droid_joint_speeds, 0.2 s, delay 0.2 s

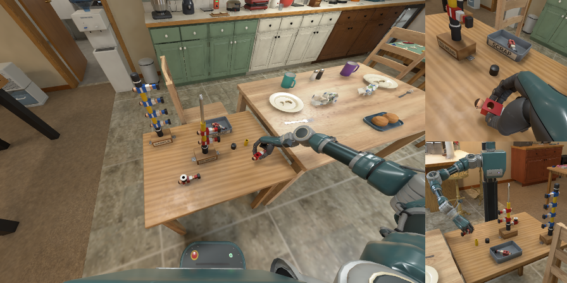R joints 57 62 -80 83 119 -44 -32, 522 -229 58, -25 32 -91, 79 61 0, 18, tips 15 30 124, 23 63 125, 6 63 126, -10 40 61, -21 39 56. Torso joints 639. Base. Head 0 51. Camera 129 -5 654, 62 1 -78, 1 -100 0

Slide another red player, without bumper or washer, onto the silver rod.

[0.34, 0.02, 0.04, 0.44, -0.36, -0.11, 0.79, 0.96, 0.000, 0.000, 0.000, 0.000, 0.000, 0.000, 0.000, 0.000, 0.000, 0.000, 0.000, -0.009, 0.000, 0.003, -0.006, 0.000, 0.000, 0.000, 0.00, 0.00, 0.00]
